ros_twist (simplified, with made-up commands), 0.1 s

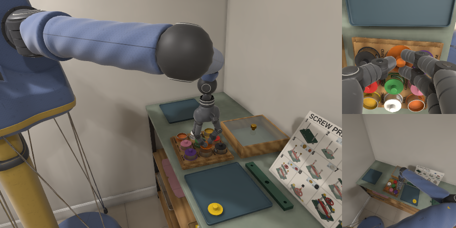R 561 -542 122, 0 0 -100, -90 44 0, 5, tips 0 -16 176, 15 12 178, -15 10 178. Camera -100 -1162 749, 53 70 -47, 77 -63 -6

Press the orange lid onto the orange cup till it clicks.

twist: {linear: {x: 0.024, y: 0.228, z: 0.013}, angular: {x: 0.00, y: 0.00, z: 0.00}}
gripper: {position: 0.000}
thumb: {thumb_x: 0.000, thumb_y: 0.000, thumb_z: 0.000}
index: {index_x: 0.000, index_y: 0.000, index_z: 0.000}
middle: {middle_x: 0.000, middle_y: 0.000, middle_z: 0.000}
